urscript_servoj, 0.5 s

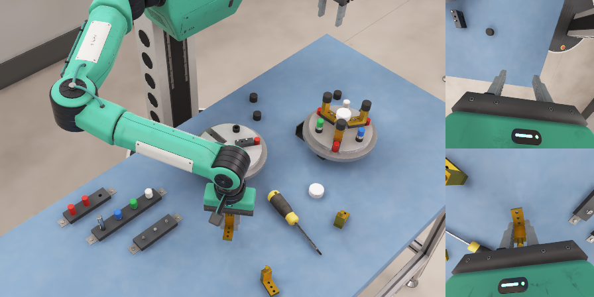R joints 85 52 -93 81 -92 83 -102, 666 -397 50, 1 -1 -100, -76 -65 0, 22. L joints 112 61 -98 136 -75 90 -16, 395 237 198, 0 0 -100, -100 0 0, 56. Torso joints 616. Base. Camera 1193 -872 1116, -50 43 -75, 66 75 0
servoj([1.4913, 0.9143, -1.6170, 1.4139, -1.6126, 1.4500, -1.7717]) # right
rq_move(205) # right
servoj([1.9525, 1.0574, -1.7190, 2.3658, -1.3148, 1.5671, -0.2733]) # left
rq_move(126) # left
set_torso([0.616])
set_base([0.000, 0.000, 0.0000])

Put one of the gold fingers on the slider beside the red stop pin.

servoj([1.5876, 0.9228, -1.5753, 1.7605, -1.5594, 1.5779, -0.8157]) # right
rq_move(255) # right
servoj([1.9543, 1.0574, -1.7176, 2.3641, -1.3120, 1.5688, -0.2747]) # left
set_torso([0.615])
